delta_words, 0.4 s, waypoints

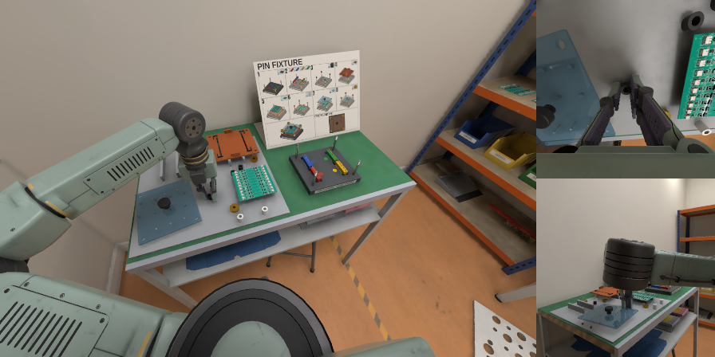R -177 476 365, 0 100 0, 98 0 20, 15. Base. Camera 504, 0 74 67, 100 0 0

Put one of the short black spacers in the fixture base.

R right 35 up 70 away 4 cw 8 close 14
